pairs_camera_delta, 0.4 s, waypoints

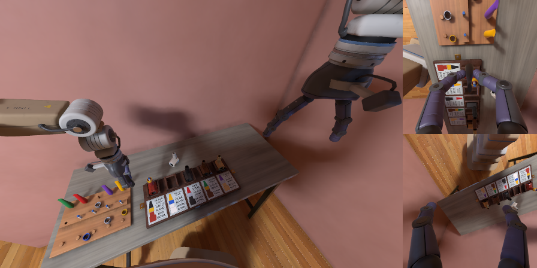R 226 0 305, 0 73 68, -99 -7 7, 126, tips 0 -74 146, 0 74 147. L -289 184 536, 0 73 68, -38 -63 68, 10, tips 0 13 145, 0 -14 146. Base. Head 6 43. Camera 655, 0 -73 -68

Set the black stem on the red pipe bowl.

R: position x=+1 y=+0 z=+0 rotation rx=+0.0 ry=-0.1 rz=+0.0 index index_x=+0 index_y=+0 index_z=+0 | L: position x=+54 y=-30 z=+19 rotation rx=+0.1 ry=+0.3 rz=-0.2 grip=-10 thumb thumb_x=+0 thumb_y=-11 thumb_z=-4 index index_x=+0 index_y=+15 index_z=-6 | base forward=+0 left=+0 turn_left=+0.0
